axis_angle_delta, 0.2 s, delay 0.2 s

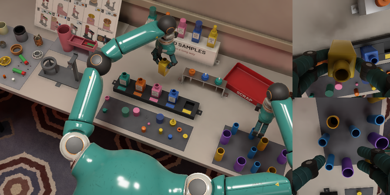R 456 -382 179, -1 1 -100, -100 6 1, 47, tips 0 -33 145, 12 31 147, -12 31 147. L 619 66 184, 0 -1 -100, -32 -95 1, 33, tips 0 25 145, 12 -24 146, -12 -24 147. Base. Camera -407 -204 1520, 52 18 -84, 35 -94 2

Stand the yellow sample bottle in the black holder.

right position: 0.0 0.0 0.0; gripper: 4.8; thumb: 0.0 0.0 0.0; index: 0.0 0.1 0.0; middle: 0.0 0.1 0.0
left position: -4.7 -10.5 -0.1; rotation: 0.00 0.00 -1.00 50.3; gripper: 1.8; thumb: 0.0 -1.6 -0.6; index: 0.0 1.3 -0.4; middle: 0.0 1.3 -0.4
base: 0.0 0.0 0.0
